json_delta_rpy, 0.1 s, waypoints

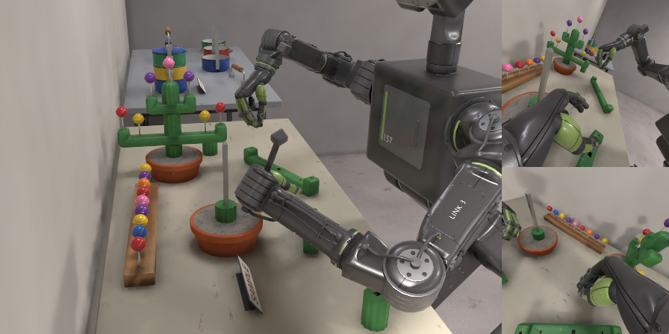R 302 -353 188, -12 31 -94, 99 0 -13, 0, tips 15 42 124, 23 50 125, 7 50 125, -10 41 61, -21 40 55. L 345 -55 147, -80 -35 -49, -40 92 0, 58, tips 15 -10 124, 24 -83 125, 7 -83 125, -10 -40 66, -22 -39 60. Base. Camera 754 917 640, -30 -87 -40, -95 32 0

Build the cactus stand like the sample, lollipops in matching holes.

{"right": {"position": {"x": 0.0, "y": -0.3, "z": -18.1}, "rotation": {"roll": 0.1, "pitch": -0.2, "yaw": 0.2}, "thumb": {"thumb_x": 0.1, "thumb_y": 4.0, "thumb_z": -1.2}, "index": {"index_x": -0.6, "index_y": -2.4, "index_z": -0.9}, "middle": {"middle_x": -0.2, "middle_y": -1.9, "middle_z": -1.0}, "ring": {"ring_x": -0.1, "ring_y": 0.2, "ring_z": 0.0}, "little": {"little_x": 0.5, "little_y": -0.1, "little_z": 0.1}}, "left": {"position": {"x": 0.0, "y": 0.1, "z": -17.7}, "rotation": {"roll": -0.2, "pitch": -0.3, "yaw": 0.2}, "thumb": {"thumb_x": 0.0, "thumb_y": 0.7, "thumb_z": 0.0}, "index": {"index_x": 0.0, "index_y": 0.2, "index_z": 0.0}, "middle": {"middle_x": 0.0, "middle_y": -0.2, "middle_z": -0.1}, "ring": {"ring_x": -0.1, "ring_y": -0.4, "ring_z": -0.5}, "little": {"little_x": 0.3, "little_y": 0.0, "little_z": 0.1}}, "base": {"forward": -0.7, "left": -0.3, "turn_left": 0.0}}
